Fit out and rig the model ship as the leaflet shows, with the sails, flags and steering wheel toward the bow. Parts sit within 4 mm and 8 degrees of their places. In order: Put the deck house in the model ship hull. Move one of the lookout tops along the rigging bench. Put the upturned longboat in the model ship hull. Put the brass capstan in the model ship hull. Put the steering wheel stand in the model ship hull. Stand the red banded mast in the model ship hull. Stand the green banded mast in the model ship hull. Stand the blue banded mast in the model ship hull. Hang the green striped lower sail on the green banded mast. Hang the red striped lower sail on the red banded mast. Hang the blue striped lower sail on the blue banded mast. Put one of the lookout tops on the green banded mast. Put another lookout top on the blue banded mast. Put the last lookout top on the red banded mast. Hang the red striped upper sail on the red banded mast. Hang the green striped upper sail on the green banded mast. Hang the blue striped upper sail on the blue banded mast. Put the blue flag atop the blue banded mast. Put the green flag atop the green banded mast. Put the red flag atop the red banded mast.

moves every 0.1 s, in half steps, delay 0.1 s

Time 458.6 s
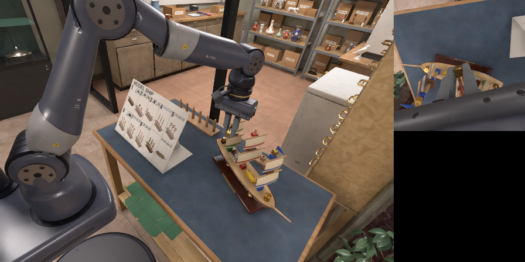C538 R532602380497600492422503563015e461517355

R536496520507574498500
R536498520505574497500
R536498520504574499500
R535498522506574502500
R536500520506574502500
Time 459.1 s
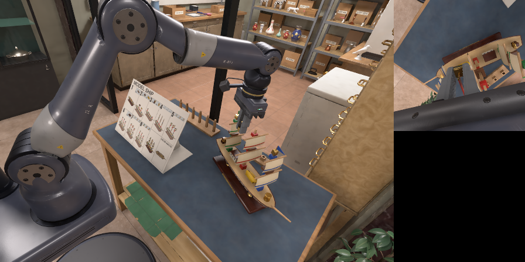C538 R543602386495600500481499598015e470523357

R536500520505574504500
R536502520505574506500
R534502519505574506500
R534504519504574508500
R534506519504572508500
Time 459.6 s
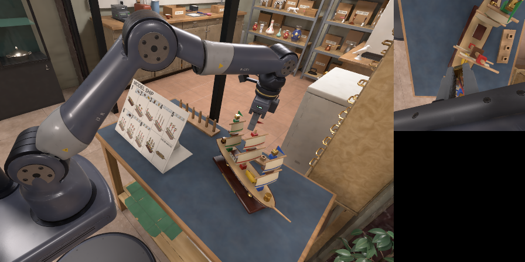C538 R553602392494599508549496587015e478531359

R534510519504568508500
R528510517503560509500
R520512510502544507500
R513514506501530504500
hold
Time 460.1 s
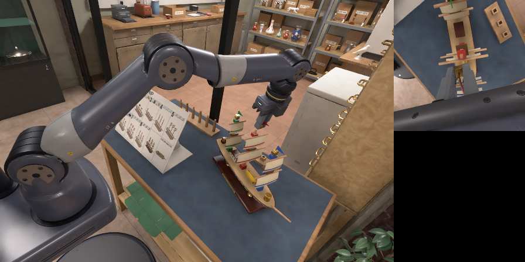C538 R561605397493599515589500546015e487541361

R500502500500504500500
hold
hold
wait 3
R497498497
hold
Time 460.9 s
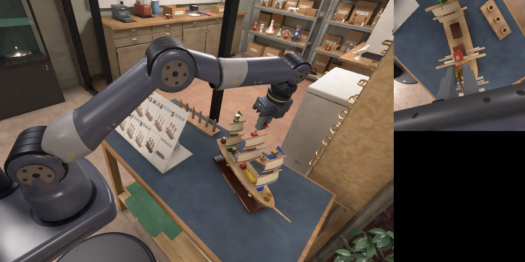C538 R562606397493599515592500540015e487543361

R496496499
hold
hold
R496502507
R491504516
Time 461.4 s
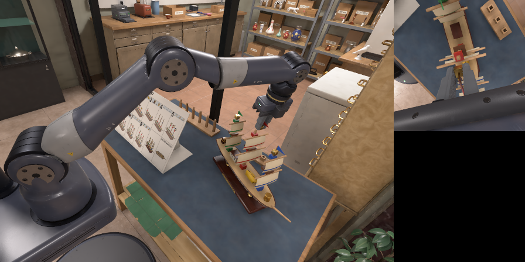C538 R562606397493599515592500540015e487542361

R490508518
R491508514501500498500
R496508507
R497508501
R498510499
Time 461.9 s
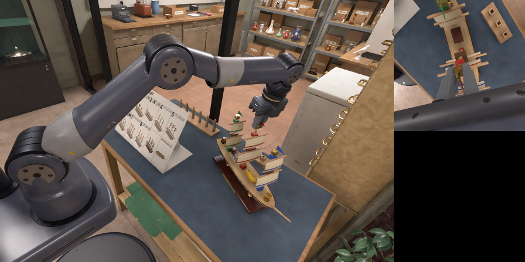C538 R561608401494599516592500540015e486542363

R498510499
R498510499
R498512499498500499500
R494508506494500498500
R492502512493500496500
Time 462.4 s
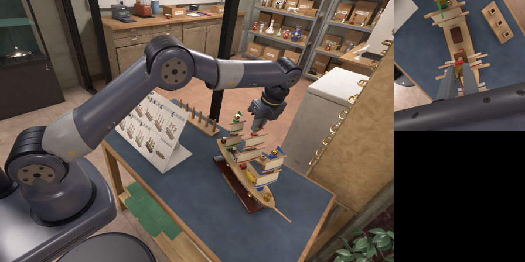C538 R561612401494599515592500540015e487543363

R491496514493500496500
R493496510495500496500
hold
R499500497500500500500
R501498492503500503500
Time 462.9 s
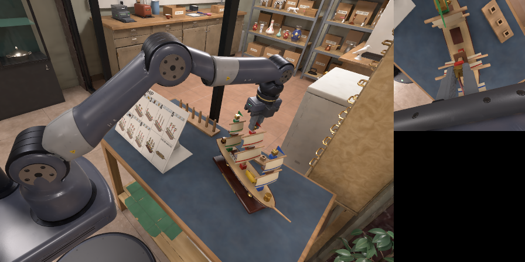C538 R559612404497599510592499540015e485542366

R503498490505500504500
R502502492504500501500
R500506494
R499504497
R499500497
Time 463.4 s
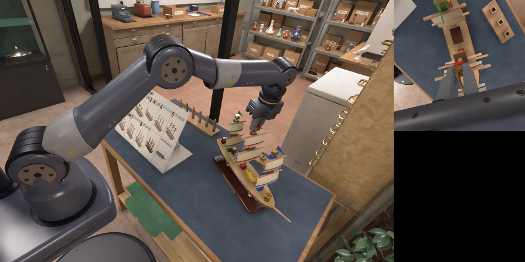C538 R560613403495599512592500540015e486543365

hold
hold
R498500499500500500516
hold
R498500499
hold
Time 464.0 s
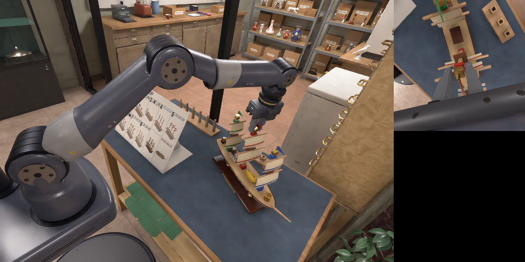C538 R560613403495599512592500540028e486543365

R497488497
R497470497
R499450497
R498436499
R491430495
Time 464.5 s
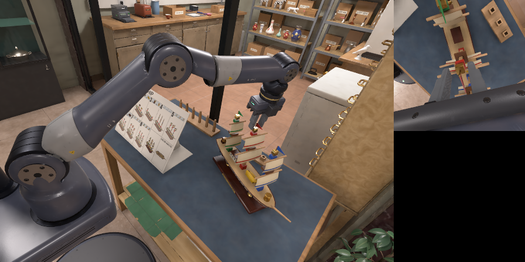C538 R560608403495599512592500540031e485542365

R473438487
R451442476502500501540
R427444464502500501540
R411444457500500500540
R403446455500500500537
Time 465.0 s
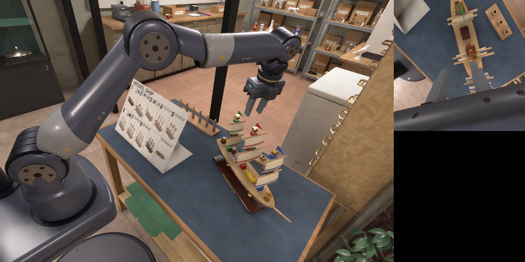C538 R550591398495599513592499540043e475528360

R407456456
R415466458
R433482466
R455498477
R475504488
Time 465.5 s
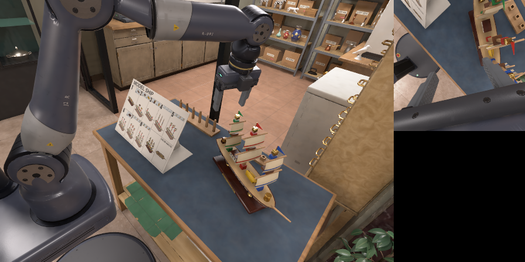C538 R527582387495599514592499540080e452511351

R489502494
hold
hold
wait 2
R500500500
R502502501
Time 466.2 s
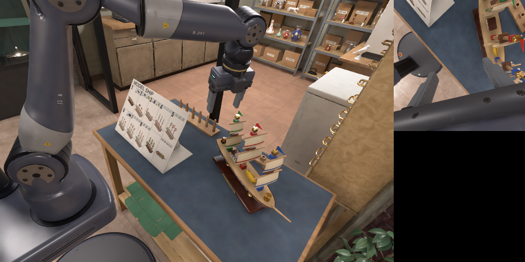C538 R524582385495599513592499540080e450510350

hold
hold
R499498497
hold
hold
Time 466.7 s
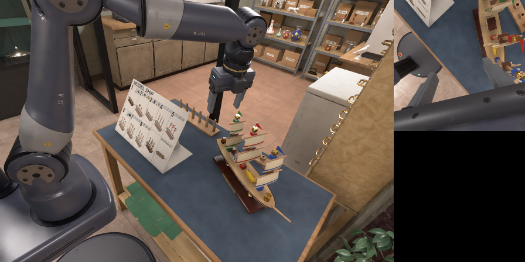C538 R524583385495599513592499540080e450510350

hold
hold
hold
hold
hold
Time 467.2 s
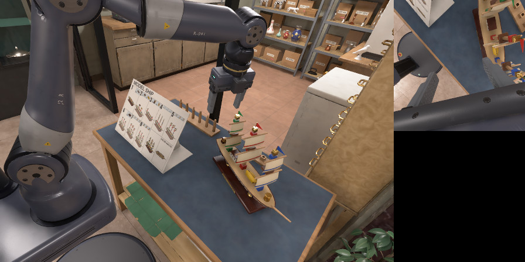C538 R524583385495599513592499540080e450510350

done
